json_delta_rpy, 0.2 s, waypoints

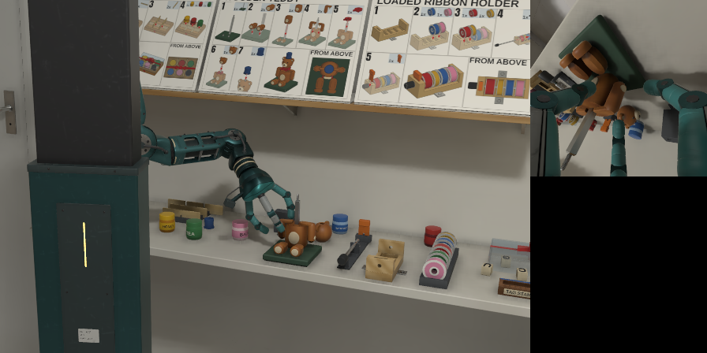R 176 -398 76, 1 -52 -85, 99 14 -7, 68, tips 0 -41 152, 39 22 153, -36 21 153. Base. Camera -1573 -461 641, 97 6 -24, 6 -100 2

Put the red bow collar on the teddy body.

{"arm": {"position": {"x": 2.7, "y": 3.6, "z": 25.9}, "rotation": {"roll": -0.7, "pitch": 0.4, "yaw": 1.2}, "grip": 0.45, "thumb": {"thumb_x": 0.0, "thumb_y": 0.2, "thumb_z": 0.1}, "index": {"index_x": -1.9, "index_y": -1.1, "index_z": -0.1}, "middle": {"middle_x": 0.0, "middle_y": -0.1, "middle_z": 0.1}}}
